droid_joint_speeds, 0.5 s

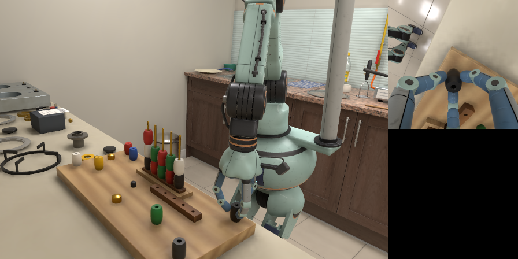R joints -30 29 103 -6 42 34, 417 245 63, 0 0 -100, 100 0 0, 25, tips 0 -20 147, 18 10 147, -18 10 147. Torso joints 279. Base. Camera 909 625 450, -64 -70 -31, -74 67 4

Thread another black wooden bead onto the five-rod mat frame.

[-0.01, -0.11, -0.03, 0.01, 0.13, -0.01, 0.95, 0.000, 0.014, -0.009, -0.020, -0.013, -0.013, 0.020, -0.011, -0.013, 0.000, 0.000, 0.000, 0.000]
